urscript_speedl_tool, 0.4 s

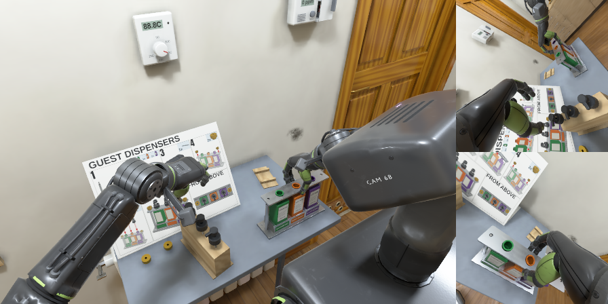R 184 582 635, -2 100 -1, -50 0 87, 37, tips 15 21 124, 24 73 125, 6 73 125, -10 43 56, -22 42 51. L -112 476 514, -14 90 41, -68 22 -70, 58, tips 15 -10 124, 24 -83 126, 6 -83 125, -10 -40 66, -21 -39 59. Base. Camera 1625, -2 58 82, 100 4 0

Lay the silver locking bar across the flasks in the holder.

speedl(in_tool([-0.001, -0.001, 0.022, 0.00, 0.00, 0.00]), a=5) # right
rq_move(195) # right
set_thumb([0.000, 0.000, 0.000]) # right
set_index([0.000, 0.000, 0.000]) # right
set_middle([0.000, 0.000, 0.000]) # right
set_ring([0.000, 0.000, 0.000]) # right
set_little([0.000, 0.000, 0.000]) # right
speedl(in_tool([0.000, 0.000, 0.000, 0.00, 0.00, 0.00]), a=5) # left
rq_move(101) # left
set_thumb([0.000, 0.000, 0.000]) # left
set_index([0.000, 0.000, 0.000]) # left
set_middle([0.000, 0.000, 0.000]) # left
set_ring([0.000, 0.000, 0.000]) # left
set_little([0.000, 0.000, 0.000]) # left
set_base([0.000, 0.000, 0.000])
